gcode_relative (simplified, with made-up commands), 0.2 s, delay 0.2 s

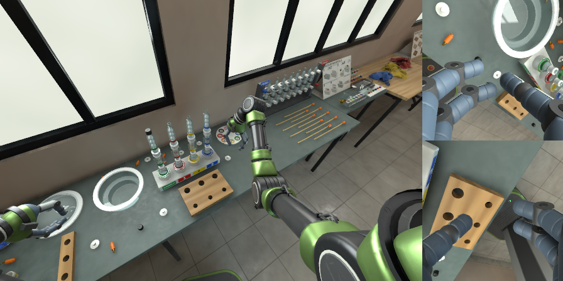R 654 -240 1030, -21 0 -98, -59 -80 13, 41, tips 0 -29 145, 12 29 147, -12 29 147. L 389 429 1111, 37 -16 -91, 83 -38 41, 9, tips 0 16 145, 12 -17 147, -12 -2 144. Base. Camera 112 -14 1691, 66 -12 -74, -18 -98 0

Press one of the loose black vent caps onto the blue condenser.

T1 G91 G1 X-7.6 Y-38.2 Z-37.4 A-1.6 B-0.5 C-7.1 S40.8
T2 G91 G1 X0.0 Y-0.3 Z0.1 A0.0 B0.0 C0.0 S8.8
